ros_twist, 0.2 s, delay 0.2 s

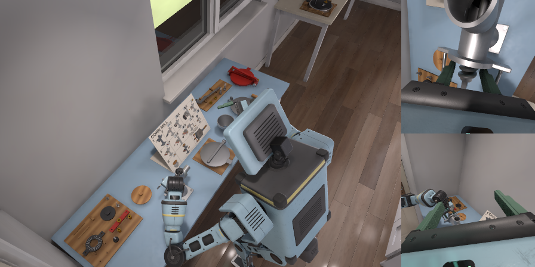R 391 21 553, 46 89 -7, 82 -39 41, 110. L 463 333 172, 39 -7 -92, -91 -20 -37, 53. Base. Camera -155 676 1561, 44 -41 -80, -69 -72 -1

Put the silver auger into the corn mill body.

right_twist: {linear: {x: 0.000, y: 0.000, z: 0.000}, angular: {x: 0.00, y: 0.00, z: 0.00}}
right_gripper: {position: 0.110}
left_twist: {linear: {x: -0.011, y: 0.055, z: 0.001}, angular: {x: -0.63, y: 0.36, z: -0.11}}
left_gripper: {position: 0.053}
cmd_vel: {linear: {x: 0.000, y: 0.000}, angular: {z: 0.00}}
